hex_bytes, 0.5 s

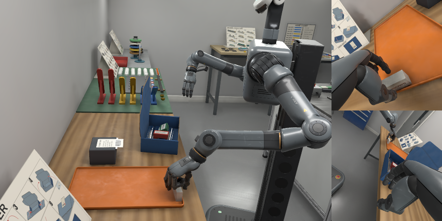R 175 538 1628, -5 99 -14, -23 -14 -96, 34, tips 17 21 124, 26 72 125, 6 72 124, -15 72 121. L 77 648 866, 1 100 1, 96 -1 29, 25, tips 17 -17 124, 26 -75 125, 6 -44 75, -13 -41 66. Base. Camera 693, 2 37 93, 100 -5 0

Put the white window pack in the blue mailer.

800800800800800800A3E8008008008008008008008008008008008007FC80087D800800800CA57FF7B08007FB8387FA800800800800800800800800800
